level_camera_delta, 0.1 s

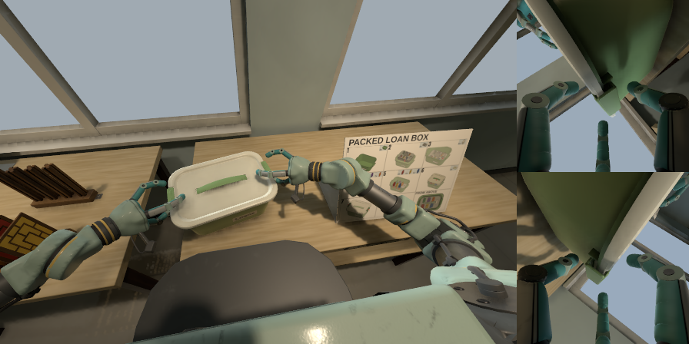R 30 449 406, -86 34 38, -31 -94 13, 79, tips 0 -48 147, 41 24 146, -41 24 146. L -262 449 290, 52 34 78, -19 94 -28, 80, tips 0 48 147, 42 -23 146, -42 -24 146. Base. Head -9 49. Camera 1392, 0 75 66, 100 0 0

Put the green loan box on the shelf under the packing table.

R497500498500500500501t500500500i500500500m500500500 L502500501500500500501t500500500i500500500m499500500 B500500500
